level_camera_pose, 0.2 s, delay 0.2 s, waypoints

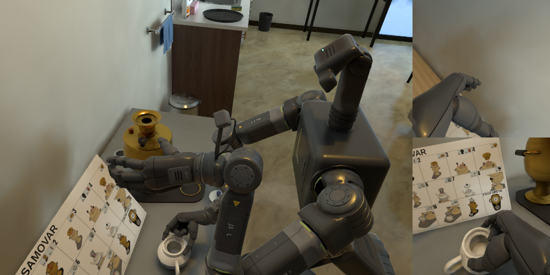R -47 843 567, -42 71 -56, -80 0 60, 46, tips 15 6 125, 15 89 127, 6 44 73, -10 40 65, -21 39 58. L -115 406 485, -65 24 72, 74 0 67, 96, tips 15 12 123, 21 -106 124, 4 -106 125, -13 -107 122, -28 -104 102. Base. Camera 921, 4 60 80, 100 -6 0
R488711392458571444420500560046t500500500i500500500m500500500r500500500l500500500 L471602371435524572574500567096t500500500i500500500m500500500r500500500l500500500 B500500500

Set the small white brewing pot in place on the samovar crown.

R488710392459571443419500559029t502530497i502472497m500500495r500500495l501502496
